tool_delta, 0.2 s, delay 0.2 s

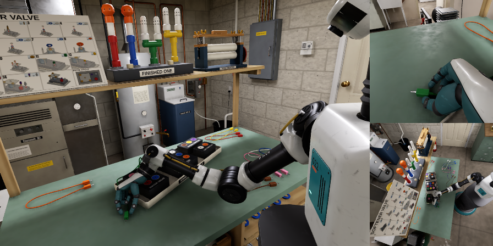R -241 532 610, 0 77 -63, -100 0 0, 10, tips 15 30 124, 15 66 125, 7 43 74, -10 40 66, -21 39 60. Base. Camera 547, -2 32 95, 100 6 0

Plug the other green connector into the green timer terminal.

R499499500500501500492t500506500i500495500m500500500r500500500l500500500 B500500500
